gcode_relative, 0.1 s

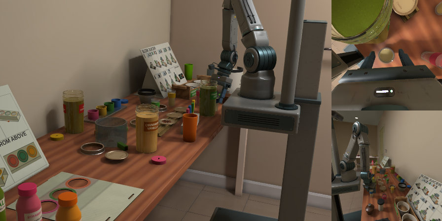R 280 -173 65, 20 28 -94, 82 -57 0, 68. Base. Camera -125 1772 569, 31 -91 -28, -94 -33 3

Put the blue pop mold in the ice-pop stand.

G91 G1 X0.0 Y0.0 Z0.0 A0.0 B0.0 C0.0 S38.2
